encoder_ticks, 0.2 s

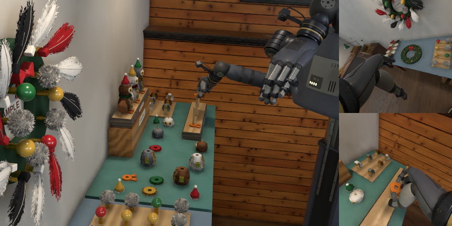R joints -48 14 69 118 14 -76 90, 54 -685 135, 29 -24 -92, -59 -81 2, 19, tips 17 22 107, 17 69 108, 6 44 68, -10 42 60, -21 40 55. L joints 103 37 -70 102 72 -98 60, 553 134 482, 0 0 -100, -100 0 0, 96, tips 15 12 123, 21 -106 124, 4 -106 125, -13 -107 122, -28 -104 102. Torso joints 786. Base. Camera 1332 672 775, -59 -72 -37, -79 62 5
1497,2203,2828,3393,2211,1182,3074,19,17,22,107,17,69,108,6,44,68,-10,42,60,-21,40,55,3221,2465,1248,3204,2869,931,2735,96,15,12,123,21,-106,124,4,-106,125,-13,-107,122,-28,-104,102,786,0,0,2048

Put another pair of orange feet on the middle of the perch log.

1501,2202,2822,3386,2205,1189,3075,17,17,23,105,18,66,107,6,43,68,-10,42,60,-21,40,55,3221,2465,1248,3204,2869,931,2735,96,15,12,123,21,-106,124,4,-106,125,-13,-107,122,-28,-104,102,786,0,0,2048
